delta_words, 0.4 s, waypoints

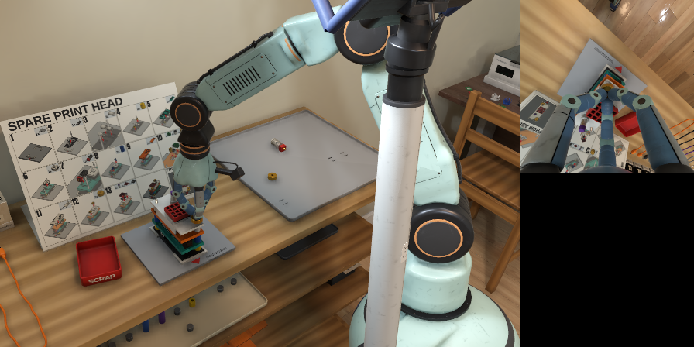R -98 695 845, 0 100 0, -69 0 -72, 4, tips 0 -10 147, 9 5 147, -9 5 147. Base. Camera 826, 3 57 82, 100 -6 0

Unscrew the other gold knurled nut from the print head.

R down 1 cw 51 close 1t500500500i500500500m500500500 B500500500
